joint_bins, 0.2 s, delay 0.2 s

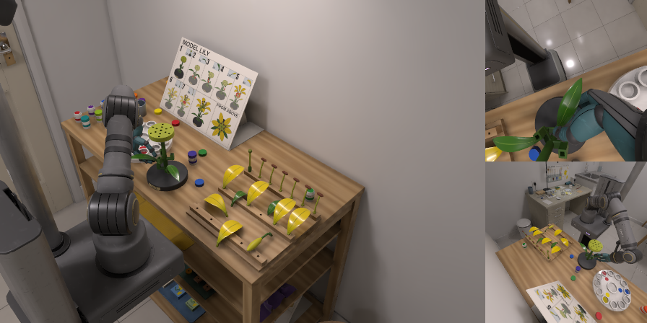R joints -45 54 15 67 -26 88 -49, 350 287 87, 21 -88 -43, -35 34 -87, 17, tips 13 25 104, 17 54 105, 3 55 105. Torso joints 591. Base. Camera -240 -737 1022, 54 55 -64, 71 -70 0

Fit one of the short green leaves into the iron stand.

123 136 128 101 128 145 124 77 128 128 128 128 128 128 128 128 128 128 128 128 128
